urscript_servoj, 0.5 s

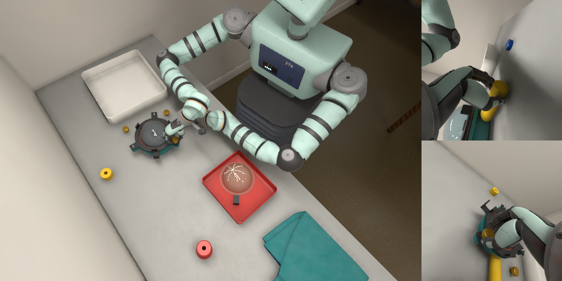R joints 68 44 -52 111 91 -143 153, 533 -154 87, 0 1 -100, 82 -57 0, 18, tips 12 23 104, 18 54 105, 3 54 106. L joints 78 17 -83 94 38 -28 21, 412 -213 24, 37 -39 -84, 18 92 -35, 25, tips 16 -20 104, 21 -58 105, 8 -58 105. Torso joints 196. Base. Camera 816 268 979, -37 -31 -88, -66 75 1
servoj([1.1791, 0.7616, -0.9136, 1.9296, 1.5879, -2.4907, 2.6780]) # right
rq_move(197) # right
set_thumb([0.012, 0.023, 0.104]) # right
set_index([0.018, 0.054, 0.105]) # right
set_middle([0.003, 0.054, 0.106]) # right
servoj([1.3648, 0.3051, -1.4450, 1.6386, 0.6602, -0.4835, 0.3664]) # left
rq_move(175) # left
set_thumb([0.016, -0.020, 0.104]) # left
set_index([0.021, -0.058, 0.105]) # left
set_middle([0.008, -0.058, 0.105]) # left
set_torso([0.196])
set_base([0.000, 0.000, 0.0000])

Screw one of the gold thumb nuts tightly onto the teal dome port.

servoj([0.9527, 0.9000, -0.6689, 2.0133, 1.2908, -1.6884, 1.2975]) # right
rq_move(177) # right
set_thumb([0.012, 0.020, 0.104]) # right
set_index([0.018, 0.057, 0.105]) # right
set_middle([0.002, 0.057, 0.106]) # right
servoj([1.3664, 0.3028, -1.4492, 1.6346, 0.6631, -0.4799, 0.3647]) # left
rq_move(222) # left
set_thumb([0.023, -0.072, 0.066]) # left
set_index([0.015, -0.020, 0.083]) # left
set_middle([0.004, -0.034, 0.094]) # left
